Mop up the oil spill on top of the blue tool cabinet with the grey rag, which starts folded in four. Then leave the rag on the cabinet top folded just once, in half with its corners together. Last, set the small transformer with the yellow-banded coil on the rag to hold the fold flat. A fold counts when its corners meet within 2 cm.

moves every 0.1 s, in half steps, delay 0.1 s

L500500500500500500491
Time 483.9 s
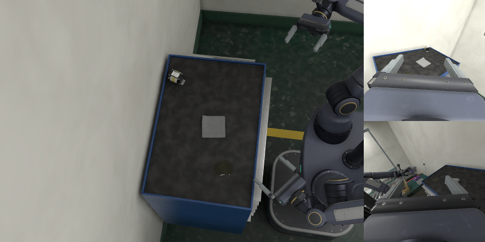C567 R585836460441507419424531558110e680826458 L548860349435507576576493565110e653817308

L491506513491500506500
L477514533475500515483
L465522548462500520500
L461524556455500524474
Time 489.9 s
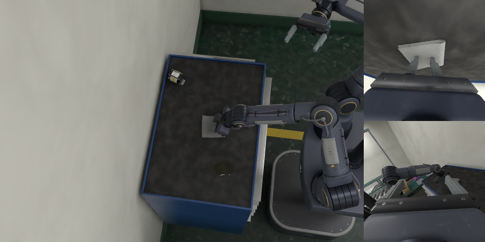C567 R585836460441507419424531558110e680826458 L500916413453587517467501405030e599835390

hold
hold
hold
L503510470
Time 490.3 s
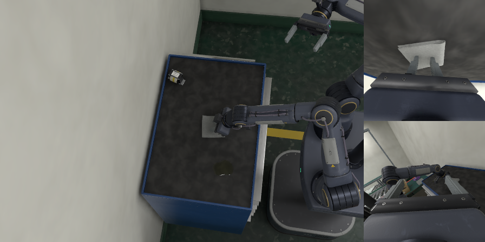C567 R585836460441507419424532557110e680826458 L500916413452586517467500405030e599835390

L504510441
L504510418
L505510414
L504510412
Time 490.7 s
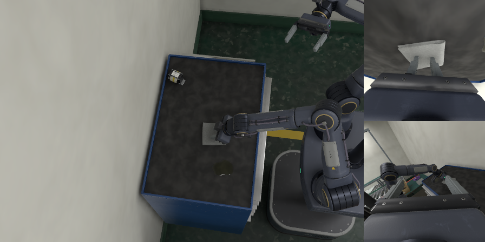C567 R585836460441507419424531557110e680826458 L501916400452586517467501406030e597828383

L504510412
L504510412
L504510412
L506510410
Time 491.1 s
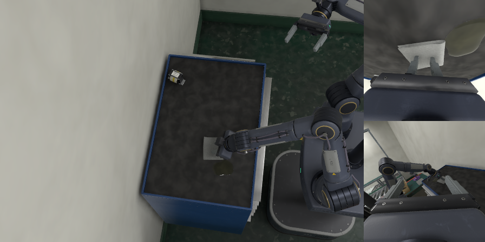C567 R585836460441507419424532557110e680826458 L501916384452586517467501406030e594822372

L506510410
L505510414
L507510422
L513510439
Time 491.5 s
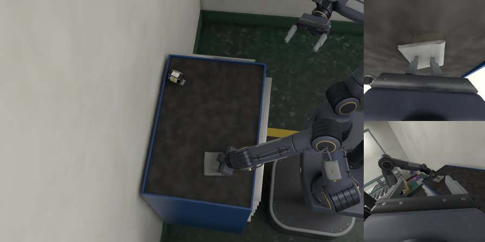C567 R585836460441507419424532557110e680826458 L502916367453586517467501406030e591817360

L521510453
L529510470
L538510478
L542510487
